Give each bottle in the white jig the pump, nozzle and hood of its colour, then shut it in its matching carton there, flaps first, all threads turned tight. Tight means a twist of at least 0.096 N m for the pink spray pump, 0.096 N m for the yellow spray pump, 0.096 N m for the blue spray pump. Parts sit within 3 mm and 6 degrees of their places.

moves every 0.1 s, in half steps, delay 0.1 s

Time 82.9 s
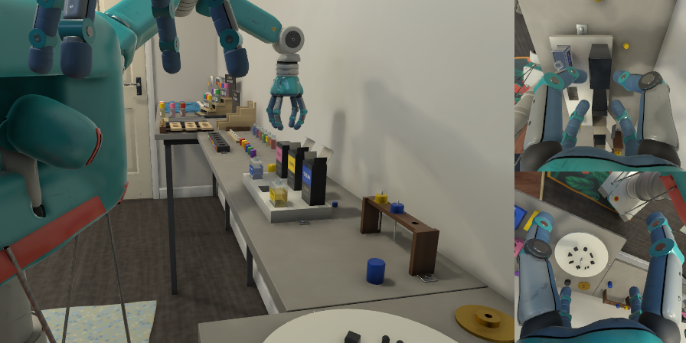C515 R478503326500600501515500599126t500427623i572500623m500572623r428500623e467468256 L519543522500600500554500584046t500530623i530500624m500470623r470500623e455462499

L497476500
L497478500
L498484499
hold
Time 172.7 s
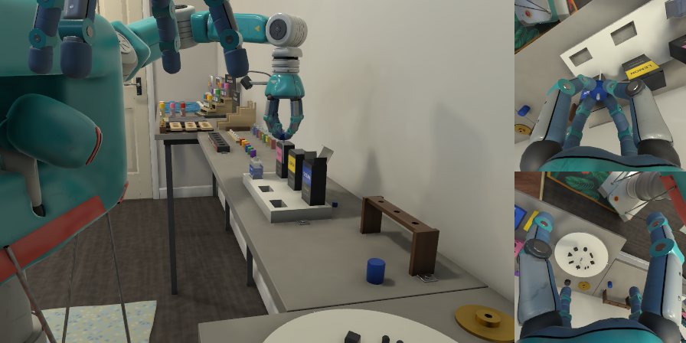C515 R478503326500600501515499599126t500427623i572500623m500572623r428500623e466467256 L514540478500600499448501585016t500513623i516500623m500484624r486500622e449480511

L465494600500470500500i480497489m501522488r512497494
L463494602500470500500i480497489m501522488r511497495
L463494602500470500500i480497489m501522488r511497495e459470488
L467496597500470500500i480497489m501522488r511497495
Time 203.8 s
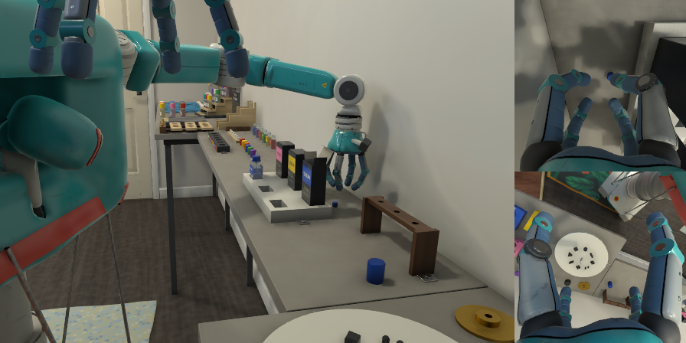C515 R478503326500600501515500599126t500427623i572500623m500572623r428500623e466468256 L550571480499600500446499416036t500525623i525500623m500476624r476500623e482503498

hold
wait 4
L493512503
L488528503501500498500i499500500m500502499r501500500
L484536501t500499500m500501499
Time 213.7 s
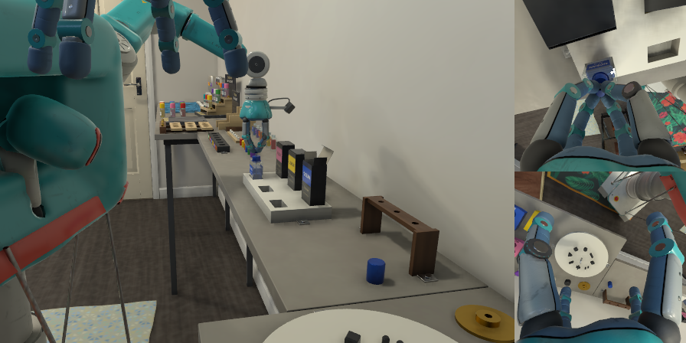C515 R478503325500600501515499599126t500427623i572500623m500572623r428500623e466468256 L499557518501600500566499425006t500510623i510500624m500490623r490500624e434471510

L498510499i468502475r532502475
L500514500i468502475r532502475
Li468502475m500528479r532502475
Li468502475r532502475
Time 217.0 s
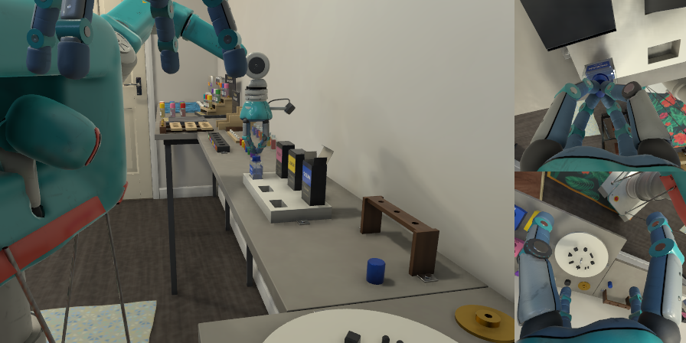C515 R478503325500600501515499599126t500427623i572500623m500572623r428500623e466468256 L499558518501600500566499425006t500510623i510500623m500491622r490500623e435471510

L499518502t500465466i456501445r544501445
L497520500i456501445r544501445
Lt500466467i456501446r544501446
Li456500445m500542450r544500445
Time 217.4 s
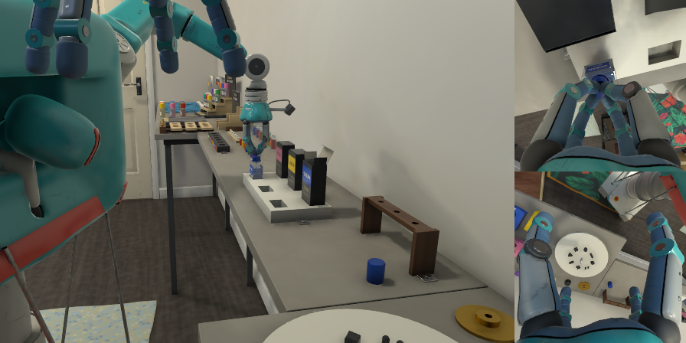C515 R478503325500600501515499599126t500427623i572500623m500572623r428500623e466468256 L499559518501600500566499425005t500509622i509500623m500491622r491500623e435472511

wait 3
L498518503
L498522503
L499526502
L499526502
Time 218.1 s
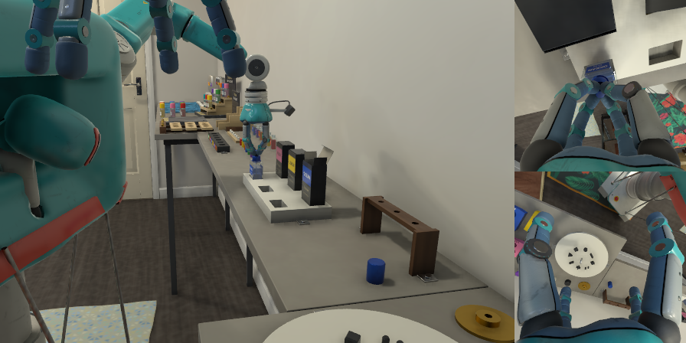C515 R478503325500600501515499599126t500427623i572500623m500572623r428500623e466468256 L499560518501600500566499425005t500509622i509500623m500491622r491500623e435472511

L498528503500500503500
hold
L498526503
L498518503
L498512503t500472477i461500462m500537465r539500462
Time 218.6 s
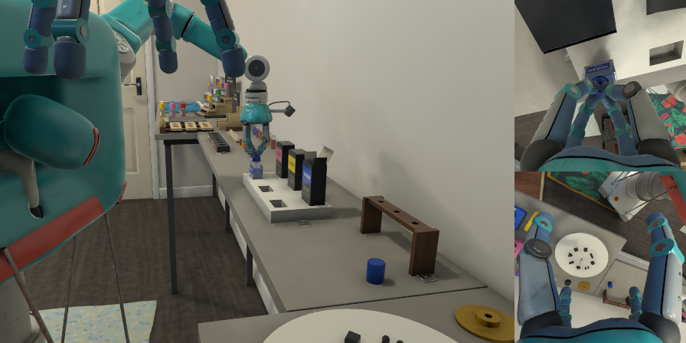C515 R477503325500600501515499599126t500427623i572500623m500572623r428500623e466468256 L499560518501600501566500425005t500509622i509500623m500491622r491500623e436472511

L498506503t500489494i483500490m500516491r517500490
L497502500t500501500i501500500m500499500r499500500
L497500500t500502500i501500500m500498500r499500500
L497498500t500502499i502500499m500497499r498500499
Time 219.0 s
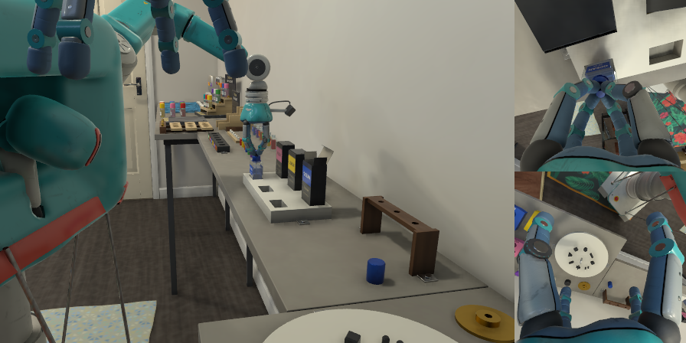C515 R478503325500600501515499599126t500427623i572500623m500572623r428500623e466468256 L499559518500600500566500425008t500511623i511500624m500490623r489500624e435472511

L499494502t500503499i503500499m500497499r497500499
L499492502t500512500i513500499m500487500r486500499
L499486502t500518500i519500499m500483501r481500499
L498480499t500513500i515500500r485500500
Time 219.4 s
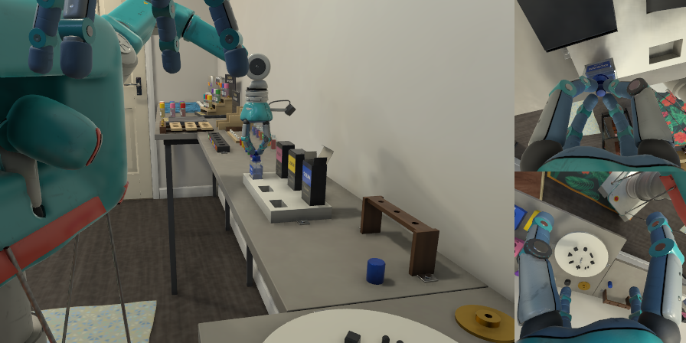C515 R478503326500600501515500599126t500427623i572500623m500572623r428500623e466467256 L499559518500600500566500425019t500516622i515500623m500485622r484500623e435472511

L498478499m500492501r492500501
L498480499t500501501i503500501
L497486500
Lm500499500
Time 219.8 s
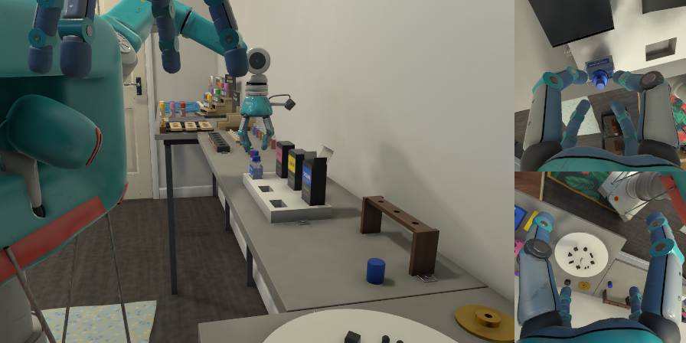C515 R478503326500600501515500599126t500427623i572500623m500572623r428500623e466467256 L499555518500600500567500425045t500529623i530500623m500471623r470500623e434470510

hold
L500498500
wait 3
L500500500
hold
hold
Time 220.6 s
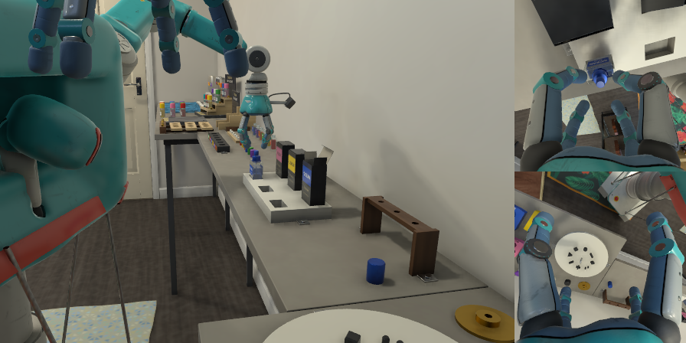C515 R478503326500600501515500599126t500427623i572500623m500572623r428500623e466468256 L499554518500600500566500425045t500529624i530500623m500470623r470500624e434470510

hold
L497470500500502500500
L501446496500508500500
L509442467498514499500e488498499
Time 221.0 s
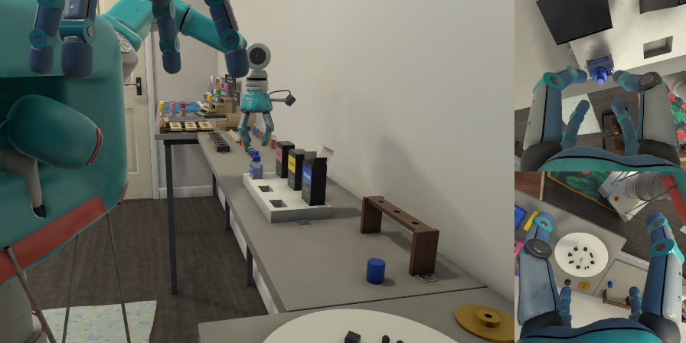C515 R478503326500600500515500599126t500427623i572500623m500572623r428500623e466468256 L499551518500600500566500424046t500529624i530500623m500470623r470500624e433470510

L520454435500516500500
L528474417500518500500
L532490405500518500500
L533498400500516500500
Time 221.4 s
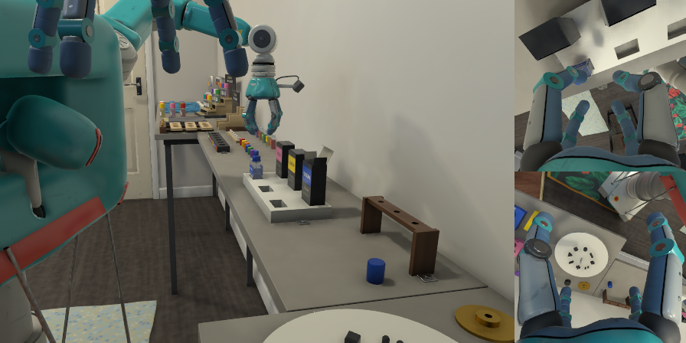C515 R478503326500600501515500599126t500427623i572500623m500572623r428500623e466468256 L504543504500600500556500417046t500529624i530500623m500470623r470500624e433470510

L533498400500516500500
L534498401500518500500
L534498401500518500500
L533498400500516500500
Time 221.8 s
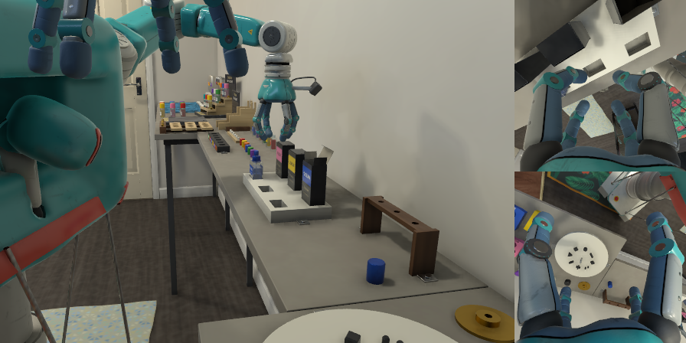C515 R478503326500600500515500599126t500427623i572500623m500572623r428500623e466468256 L512543483500600500545500411046t500529624i530500623m500470623r470500624e444476511

L533498400500516500500
L533498400500518500500e589540476
L534498401500518500500e591536467
L534498401500516500500e589532458
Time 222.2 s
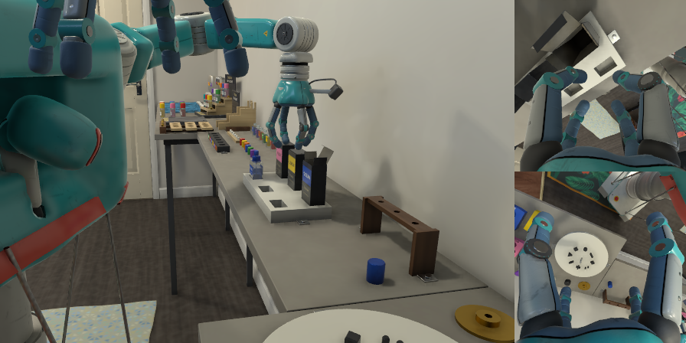C515 R478503326500600500515500599126t500427623i572500623m500572623r428500623e466468256 L519543461500600500533500406046t500529624i530500623m500470623r470500624e462485509

L532498402500516500500
L532498402500516500500
L533498400500518500500
L534498401500518500500
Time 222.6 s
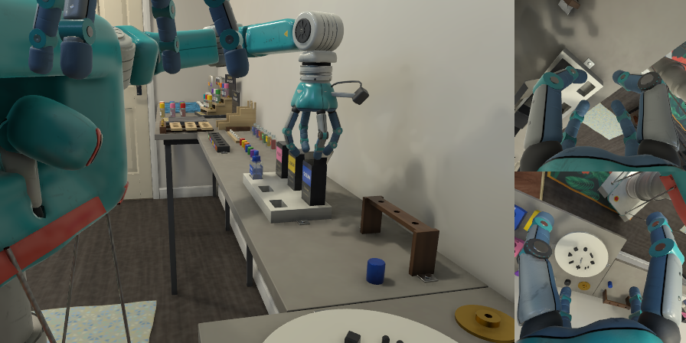C515 R478503326500600500515500599126t500427623i572500623m500572623r428500623e466468256 L527544440500600500522500402046t500529624i530500623m500470623r470500624e481492498

L533498400500516500500
L533498400501516498500
L532498402501516498500
L533500403498516499500
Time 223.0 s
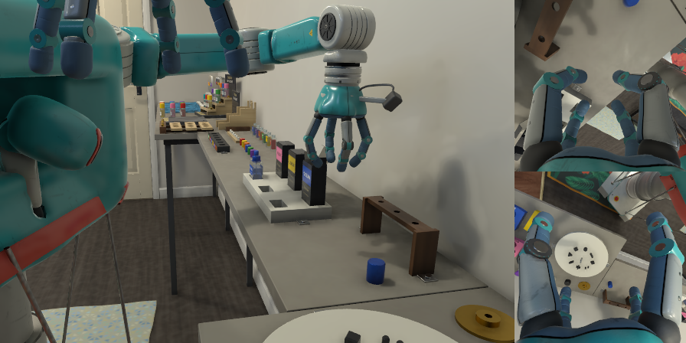C515 R478503326500600500515500599126t500427623i572500623m500572623r428500623e466468256 L535544418500600501509501400046t500529624i530500623m500470623r470500624e496496482

L532506405498516499500
L529528412498516499500
L523554423500514500500
L518578448
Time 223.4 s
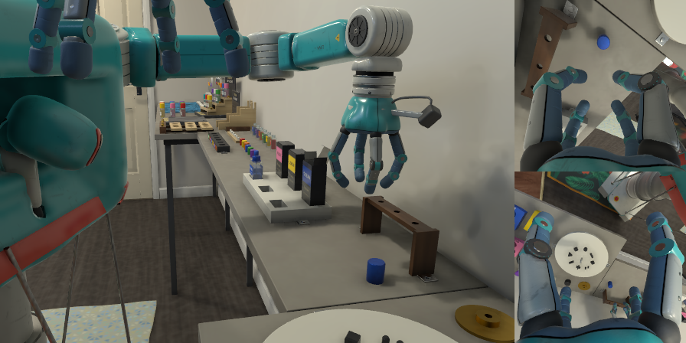C515 R478503325500600500515500599126t500427623i572500623m500572623r428500623e466468256 L542549398500600500498500400046t500529624i530500623m500470623r470500624e506499463

L509588474500504497500
L503580492
L500560497
L498532499
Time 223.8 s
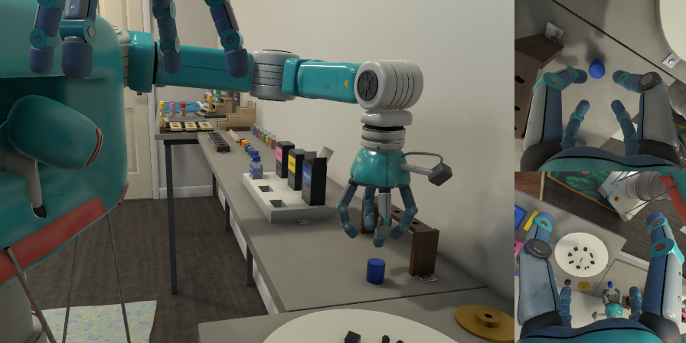C515 R478503326500600500515500599126t500427623i572500623m500572623r428500623e466468256 L544566393500600500494500400046t500529624i530500623m500470623r470500624e508508455

L499508502500500500500
hold
hold
hold
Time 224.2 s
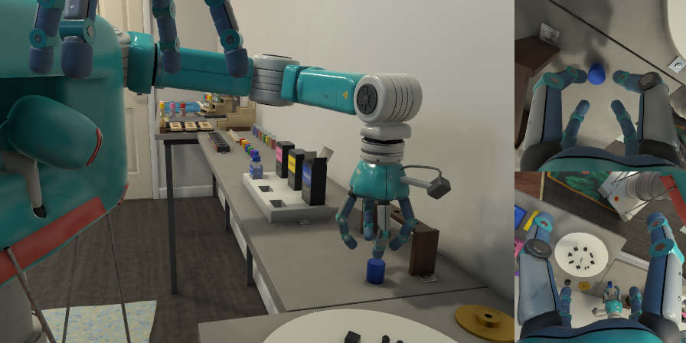C515 R478503326500600501515500599126t500427623i572500623m500572623r428500623e466468256 L544569393500600500494500400046t500529624i530500623m500470623r470500624e507510455

hold
L497496500
hold
L497496500
hold
L498496499
hold
L503508500t500496499i496500499m500504499r505500499
L509526501t500487495i483500494m500516494r518500493
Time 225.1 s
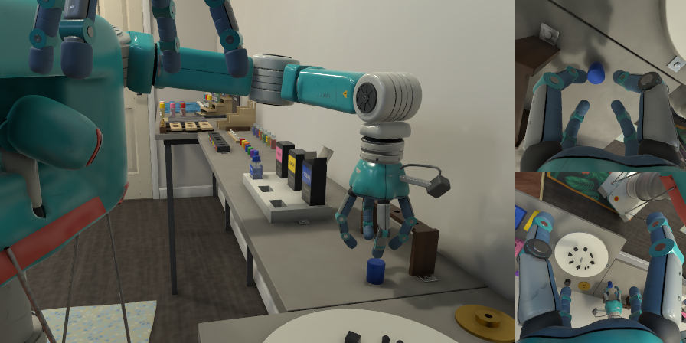C515 R478503326500600501515500599126t500427623i572500623m500572623r428500623e466468256 L544569393500600500494500400046t500529624i530500623m500470623r470500624e507510455

L510538503t500496499i495500499m500504499r505500499
L506538502t500489496i484500494m500515495r515500494
L500528500t500505502i506500503m500494503r493500503
hold
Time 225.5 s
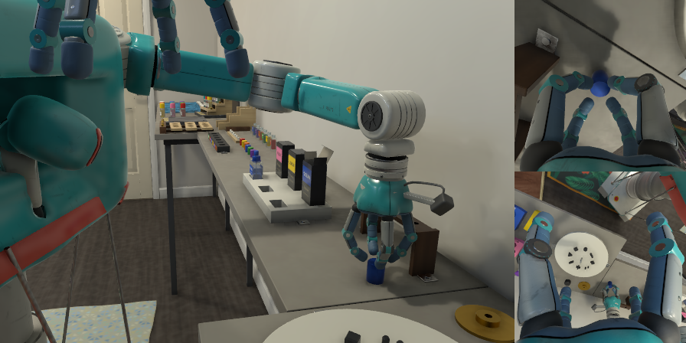C515 R478503325500600501515500599126t500427623i572500623m500572623r428500623e466468256 L545576393500600500494500400027t500520621i519500620m500480620r481500620e507514454

L497504500t500508503i510500504m500491504r491500504
Lt500503501i505500501m500496501r496500501
Lt500496500i495500500m500504500r504500500
Lt500495500i494500500
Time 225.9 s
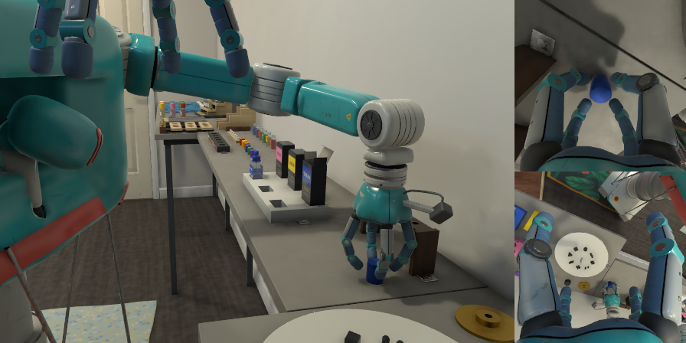C515 R478503326500600501515500599126t500427623i572500623m500572623r428500623e466468256 L545578393500600500494500400039t500526623i527500623m500474623r474500623e507515454

Lt500495500m500505500r505500500
Lt500496500i494500500m500505500r505500500
Lt500495500i494500500m500505500r505500500
Lt500495500i494500500m500505500r505500500
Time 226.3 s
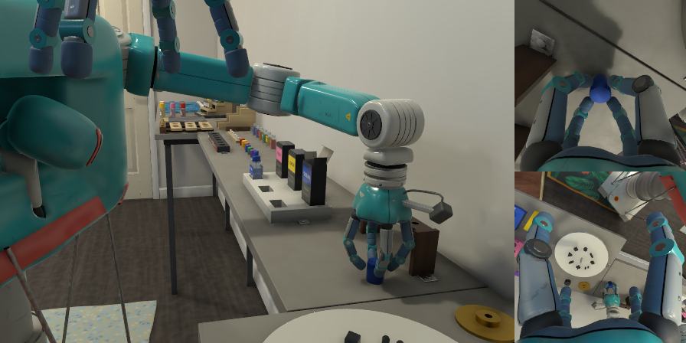C515 R478503326500600501515500599126t500427623i572500623m500572623r428500623e466468256 L545578393500600500494500400028t500520623i521500624m500479623r479500623e507515454

Lt500499500i498500499m500501500r501500500
Lt500487493i479500488m500520489r520500489
Lt500475483i464500472m500536473r536500473
Lt500468473i457500457m500543458r543500457
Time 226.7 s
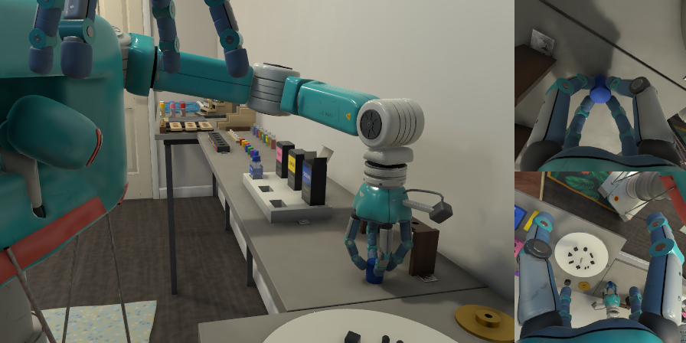C515 R478503326500600501515500599126t500427623i572500623m500572623r428500623e466468256 L545577393500600500494500400022t500518623i517500623m500482623r481500623e507515454

Lt500469475i459500459m500542459r543500458
Lt500471477i460500462
Lt500473479i461500464
hold
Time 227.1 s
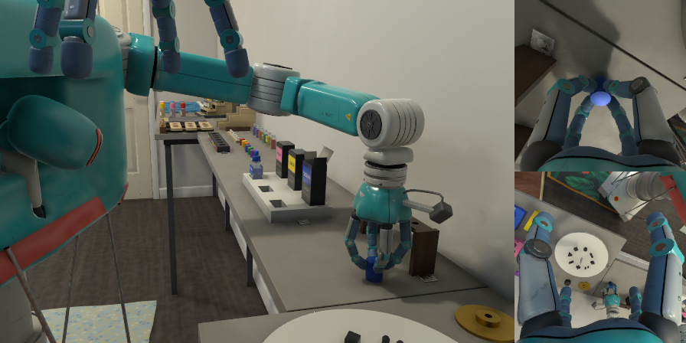C515 R478503326500600501515500599126t500427623i572500623m500572623r428500623e466468256 L545578393500600500494500400019t500514621i514500621m500482622r482500623e507515454

hold
L497472500500496500500
L497444500500494500500
L499416502500488500500
L496400502500484500500
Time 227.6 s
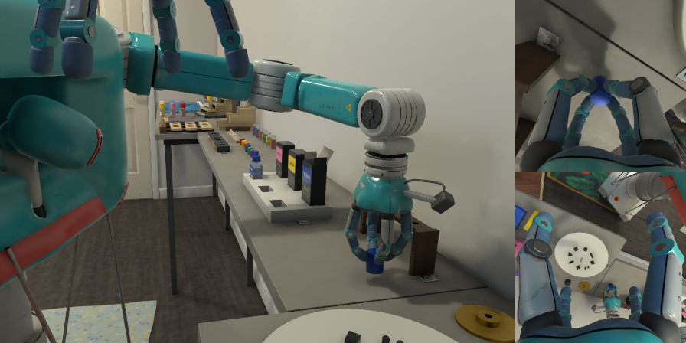C515 R478503326500600501515500599126t500427623i572500623m500572623r428500623e466468256 L545572393500600500497500400019t500514621i514500621m500482622r482500623e507512454

L492394511500480500500
L487400528500478500500i461499464m499543458r543499457
L477422555500476500500
L470446579500476500500
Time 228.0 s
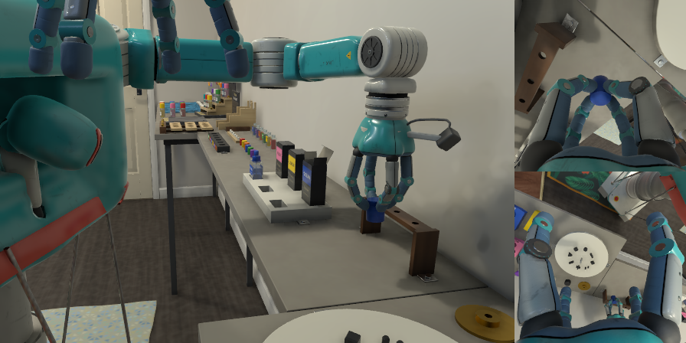C515 R478503325500600501515499599126t500427623i572500623m500572623r428500623e466468256 L544551396500600500511500401019t500514621i514500621m500482622r482500623e507501458

L464470595499478502500i461499465m499543458r543499457
L463484599499480502500i461499465m499543458r543499457
L462494601502480501500i461499465m499543458r543499457
L463494599502482501500i461499465m498543458r543499457
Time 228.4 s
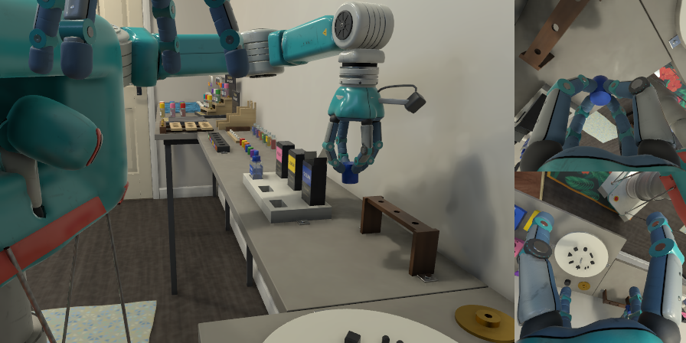C515 R478503326500600501515499599126t500427623i572500623m500572623r428500623e466468256 L537544415500600499527499404019t500514621i514500621m500482622r482500623e500497476

L461492598500482500500t499473480i461498465m498543458r543499457
L461492598500480500500t499473480i461498465m498543458r543499457
L460494600500480500500t499473480i461498465m498543458r543499456
L462494601500482500500t499473480i461498465m498543457r544499456
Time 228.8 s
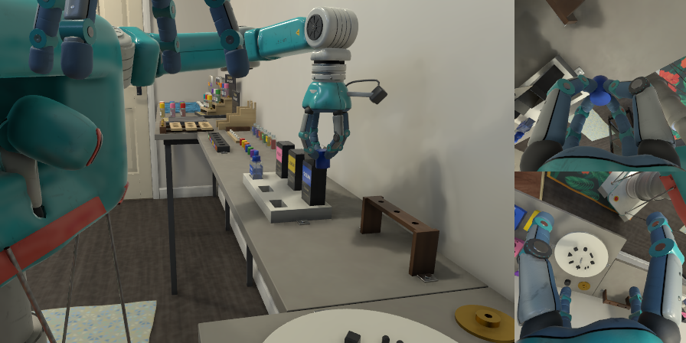C515 R478503326500600501515499599126t500427623i572500623m500572623r428500623e466468256 L529543436500600500541500409019t500514621i514500621m500482622r482500622e486494494

L463492599499482502500t499473480i461498465m498543457r544498456
L463492599499480502500t499473480i461498465m498543457r543498456
L463492599500480500500t499473480i461498465m498543457r543498456
L463492599500482500500t499473480i462498466m498543457r543498456
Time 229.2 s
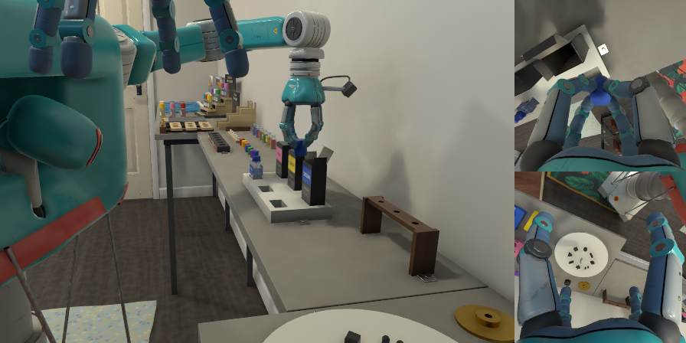C515 R478503326500600501515499599126t500427623i572500623m500572623r428500623e466468256 L521542457500600500553500415019t500514621i514500621m500482622r482500622e468488506

L463492599500482500500t499473480i462498466m498543457r543498456
L463494599500480500500t499473480i462498466m498543457r543498456
L463494599500480500500t499473480i462498466m498543457r543498456
L463492599500480500500t499473480i462498466m498543457r543498456
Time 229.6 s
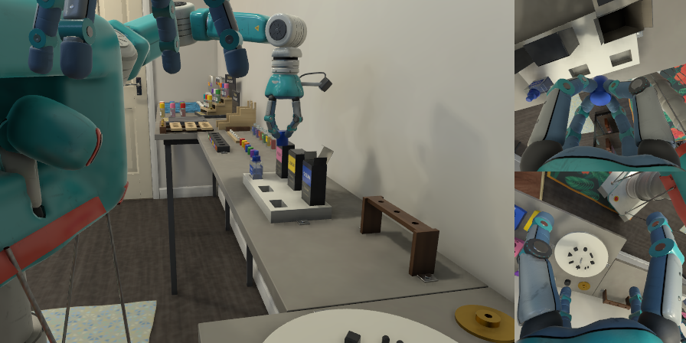C515 R478503326500600501515499599126t500427623i572500623m500572623r428500623e466468256 L513541479500600500565500424019t500514621i514500621m500482622r482500622e449479511

L461492598500482500500t499474481i462498467m498543457r543498456
L463492599500482500500t499474481i462498467m498543457r543498456e445472495
L463494599500480500500t499474481i462498467m498543457r543498456
L465496596500480500500t499474481i462498467m498543457r543498456
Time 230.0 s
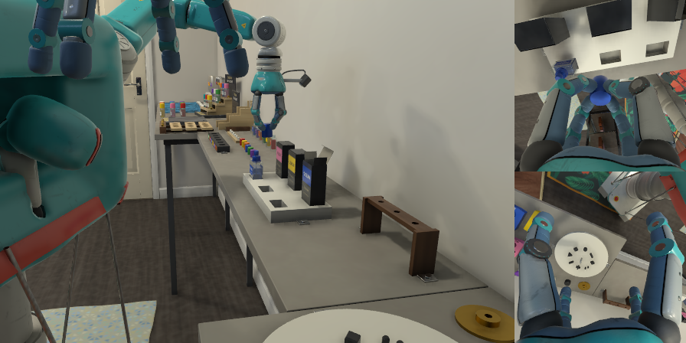C515 R478503325500600501515499599126t500427623i572500623m500572623r428500623e466468256 L505539500500600500575500433019t500514621i514500621m500482622r482500622e435470510

L471514578500482500500t499474481i462498467m498543456r543498455
L479528554500484500500t499474481i462497467m498543456r543498455
L488522526t499474481i462497467m498543456r543498456
L496508509t499474481i462497467m498543457r543498456
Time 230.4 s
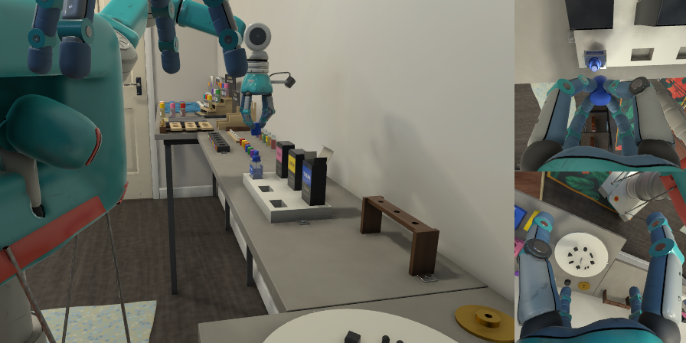C515 R478503326500600501515499599126t500427623i572500623m500572623r428500623e466468256 L499542517500600500583500444019t500514621i514500621m500482622r482500622e430468509

Lt499474482i462497468m498543457r543498457
Lt499474482i462497468m498543457r543498457
Lt499474482i462497468m498543456r543498456
Lt499474481i462497467m498543455r543498455
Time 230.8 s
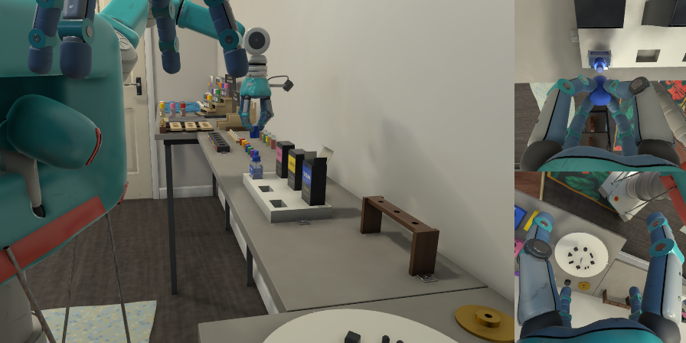C515 R478503326500600501515499599126t500427623i572500623m500572623r428500623e466468256 L498543518500600500583500445019t500515621i515500622m500482622r482500622e430468509

L501498498500498500500t499474481i462497467m498543455r543498455
Lt499474481i462497468m497543456r543498456
Lt499474481i462497468m497543456r543498456
Lt499474481i462497468m497543456r543498456
Lt499474482i462497469m497543456r543498456
Lt499474482i463497469m497543456r543498456
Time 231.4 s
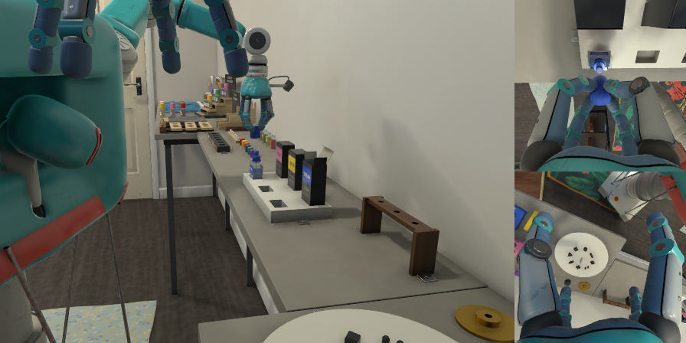C515 R478503326500600501515500599126t500427623i572500623m500572623r428500623e466467256 L499544518500600500584500446019t500515621i515500622m500482622r482500622e430468509

L500508500t499474482i463497469m497543456r543498456
L502528501t499474482i463497469m497543456r543498456
L503544502t499474482i463497469m497543456r543498456
L505550504t499474482i463497469m497543456r543498455
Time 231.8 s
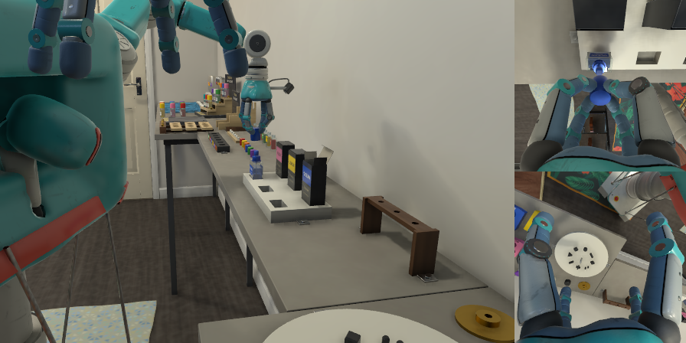C515 R478503325500600501515499599126t500427623i572500623m500572623r428500623e466467256 L499546518500600500584500446019t500515621i515500622m500482622r482500622e431469509

L503546502t499474482i463497469m497543456r543498455
L500536500t499474482i463497469m497543456r543498456
L498522499t499474482i463497469m497543456r543497456
L498508499t499475482i463496469m497543455r543497455
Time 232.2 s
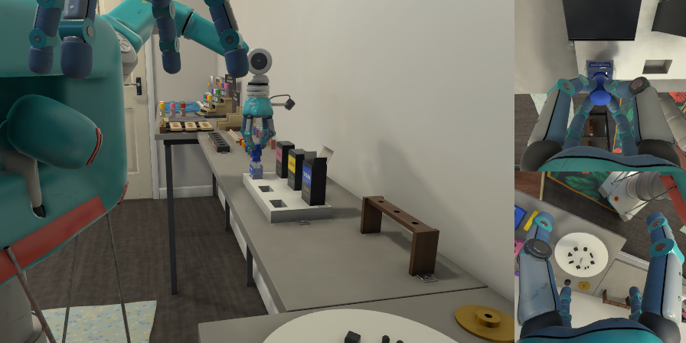C515 R478503326500600501515500599126t500427623i572500623m500572623r428500623e466468256 L500556518500600500584500446019t500515621i515500622m500482622r482500622e435471511

Lt499475482i463496469m497543455r543497455
Lt499475482i463496469m497543455r543497455
Lt499475482i463496469m497542456r543497455
L500500500t499475482i463496469m497542456r543497455
L500504500t499475482i463496469m497542456r543497455
L499508502t499475483i463496470m497542456r543497455
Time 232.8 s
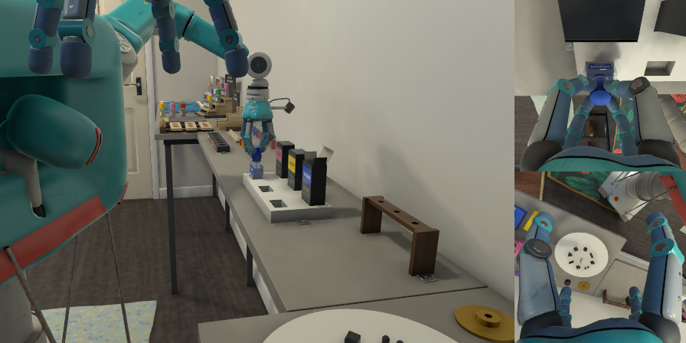C515 R478503326500600501515500599126t500427623i572500623m500572623r428500623e466467256 L500558518500600500584500446019t500515621i515500622m500483622r482500622e435472511

L499508502t499475483i463496470m497542456r543497455
L499512502t499475483i463496470m497542457r543497456
L499516502t499475483i463496470m497542457r543497456
L499520502t499475483i463496470m497542457r543497456
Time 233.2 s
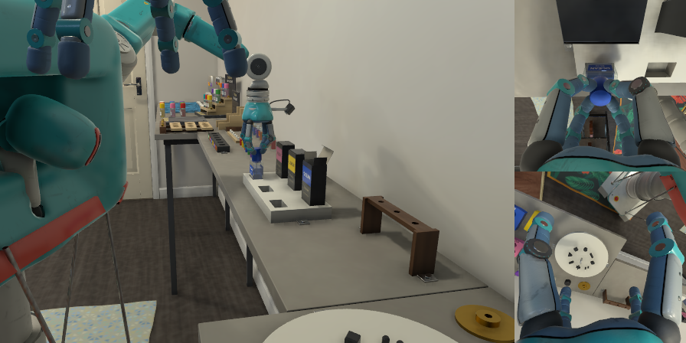C515 R478503325500600501515499599126t500427623i572500623m500572623r428500623e466467256 L500559518500600500584500446019t500515621i515500622m500483622r482500622e436472511

L499522502t499475483i464496470m497542457r543497456
L499526502t500471477i460500461m500541462r542500461
L499530502
L499532502
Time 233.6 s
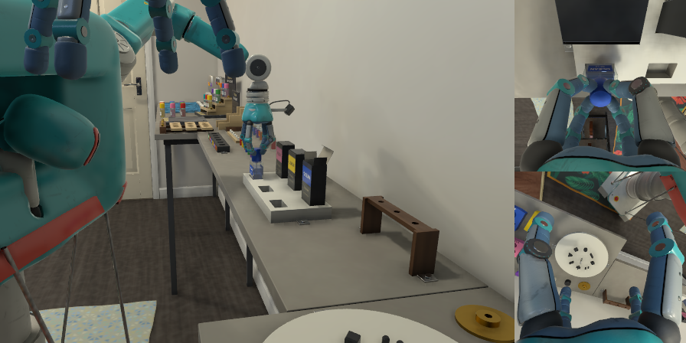C515 R477503325500600501515499599126t500427623i572500623m500572623r428500623e466467256 L500559518501600500584499446019t500514621i514500621m500482621r482500622e436472511

hold
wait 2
L497510500
L496488499
L497460500
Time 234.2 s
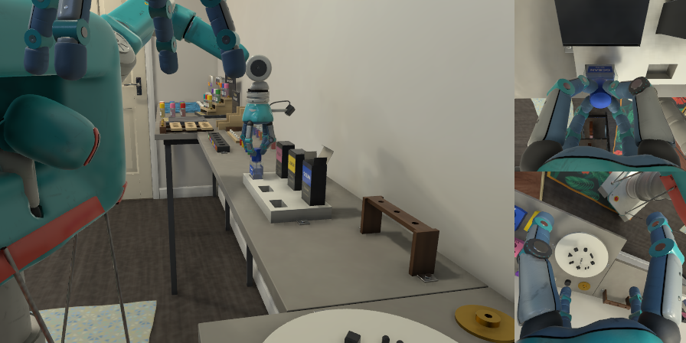C515 R478503325500600501515499599126t500427623i572500623m500572623r428500623e466468256 L500559518500600500584500446018t500514620i513500620m500482622r481500622e436473511

L497428500
L496406499
L497396498e470484493
L503394492e478492496
